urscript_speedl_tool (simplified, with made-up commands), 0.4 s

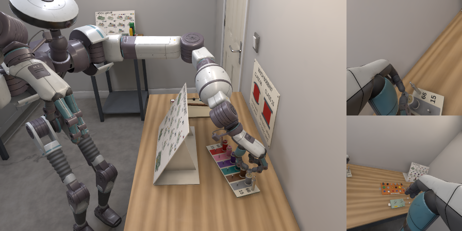R -295 374 576, 0 100 0, 77 0 -64, 119, tips 21 -14 152, 30 130 154, 6 130 155. L 272 767 797, 5 100 -3, -90 6 44, 3, tips 24 -41 133, 27 -73 136, 9 -54 85. Base. Camera 1643, -2 53 85, 100 4 0

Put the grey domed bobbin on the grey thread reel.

right: speedl(in_tool([0.000, 0.000, 0.000, 0.00, 0.00, 0.00]), a=5)
right: rq_move(0)
right: set_thumb([0.000, 0.000, 0.000])
right: set_index([0.000, 0.000, 0.000])
right: set_middle([0.000, 0.000, 0.000])
left: speedl(in_tool([0.000, 0.001, 0.025, 0.00, 0.00, 0.00]), a=5)
left: rq_move(255)
left: set_thumb([0.000, 0.000, 0.000])
left: set_index([0.000, 0.000, 0.000])
left: set_middle([0.000, 0.000, 0.000])
set_base([0.000, 0.000, 0.000])
